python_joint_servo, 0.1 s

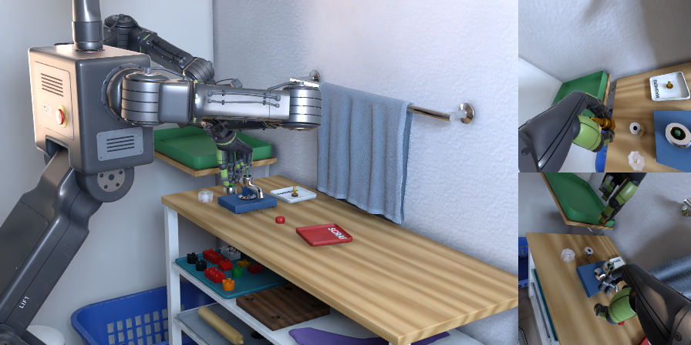R joints 85 28 -105 125 -143 67 -100, 393 7 103, 3 2 -100, 86 51 3, 25, tips 15 27 125, 24 66 126, 6 68 125, -10 40 66, -21 39 60. L joints 106 38 -113 117 60 -86 113, 481 176 169, -1 1 -100, -87 -50 0, 20, tips 16 -29 124, 24 -65 125, 6 -63 125, -10 -43 56, -22 -42 51. Torso joints 381. Base. Camera -692 -1605 681, 57 78 -28, 81 -59 0
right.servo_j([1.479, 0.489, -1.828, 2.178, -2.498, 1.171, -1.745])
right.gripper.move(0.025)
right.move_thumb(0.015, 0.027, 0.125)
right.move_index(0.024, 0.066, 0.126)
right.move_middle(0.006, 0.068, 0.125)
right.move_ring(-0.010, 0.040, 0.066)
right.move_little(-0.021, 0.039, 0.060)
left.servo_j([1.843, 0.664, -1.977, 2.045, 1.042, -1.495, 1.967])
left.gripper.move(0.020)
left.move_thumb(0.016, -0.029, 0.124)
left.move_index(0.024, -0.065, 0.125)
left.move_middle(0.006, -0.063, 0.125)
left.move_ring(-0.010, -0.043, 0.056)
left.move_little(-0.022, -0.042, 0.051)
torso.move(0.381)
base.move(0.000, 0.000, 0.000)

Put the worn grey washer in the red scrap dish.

right.servo_j([1.548, 0.480, -1.783, 2.148, -2.368, 1.157, -1.805])
right.gripper.move(0.018)
right.move_thumb(0.015, 0.033, 0.123)
right.move_index(0.023, 0.061, 0.125)
right.move_middle(0.006, 0.063, 0.124)
right.move_ring(-0.010, 0.041, 0.065)
right.move_little(-0.021, 0.039, 0.059)
left.servo_j([1.879, 0.894, -2.015, 2.126, 0.952, -1.282, 1.617])
left.gripper.move(0.006)
left.move_thumb(0.017, -0.048, 0.118)
left.move_index(0.023, -0.056, 0.122)
left.move_middle(0.006, -0.054, 0.121)
left.move_little(-0.021, -0.041, 0.051)
